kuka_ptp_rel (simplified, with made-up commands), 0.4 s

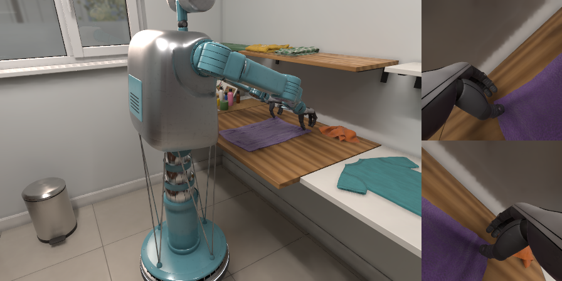R joints 74 13 -98 53 22 -40 81, 692 -114 815, 25 0 -97, 97 0 25, 28, tips 15 25 124, 21 69 126, 4 68 125. L joints 74 14 -97 54 21 -40 81, 691 116 815, 25 0 -97, -97 0 -25, 29, tips 15 -25 124, 21 -69 126, 4 -68 125. Torso joints 314. Base. Camera -380 -989 1328, 45 79 -41, 87 -50 -2

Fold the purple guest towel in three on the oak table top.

R: PTP_REL {A1 -1.88, A2 -2.92, A3 1.42, A4 -6.81, A5 -10.28, A6 4.13, A7 6.22}
L: PTP_REL {A1 -1.90, A2 -2.97, A3 1.56, A4 -6.89, A5 -10.40, A6 4.21, A7 6.22}
L: GRIP(28.4)
